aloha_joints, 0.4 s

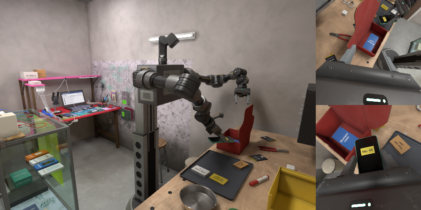R joints 91 18 -125 114 -22 -40 -59, 521 -16 119, 48 46 -75, 69 -72 0, 71. L joints 63 61 -42 94 -81 20 -131, 540 347 286, 20 -68 -71, -96 -29 0, 70. Torso joints 873. Base. Camera 824 -1093 571, -58 78 -23, 80 60 0
[1.099, 1.067, -0.733, 1.638, -1.422, 0.349, -2.285, 0.64, 1.586, 0.310, -2.185, 1.982, -0.376, -0.703, -1.022, 0.65, 0.873, 0.000, 0.000, 0.000]

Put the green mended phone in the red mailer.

[1.091, 1.068, -0.733, 1.638, -1.416, 0.348, -2.290, 0.64, 1.591, 0.207, -2.171, 1.790, -0.283, -0.388, -1.276, 0.56, 0.876, 0.000, 0.000, 0.000]
